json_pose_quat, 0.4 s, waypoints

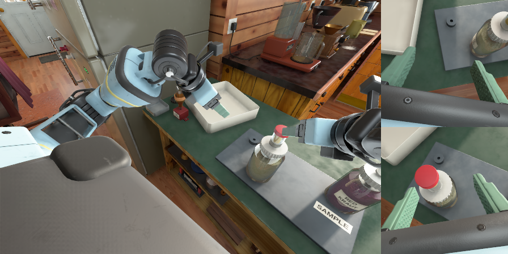R 547 -6 276, 60 34 -72, 49 -87 0, 80. L 514 227 282, 60 -26 -76, -50 -86 -10, 80. Base. Camera 167 52 558, 55 44 -70, 63 -78 0
{"right": {"position": [0.547, -0.006, 0.276], "rotation": [0.093, -0.897, -0.237, -0.361], "gripper": 0.080}, "left": {"position": [0.514, 0.227, 0.282], "rotation": [0.043, 0.901, -0.262, 0.343], "gripper": 0.080}, "base": [0.000, 0.000, 0.000]}

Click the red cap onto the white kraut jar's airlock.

{"right": {"position": [0.540, -0.096, 0.276], "rotation": [0.091, -0.894, -0.236, -0.369]}, "left": {"position": [0.514, 0.226, 0.282]}}
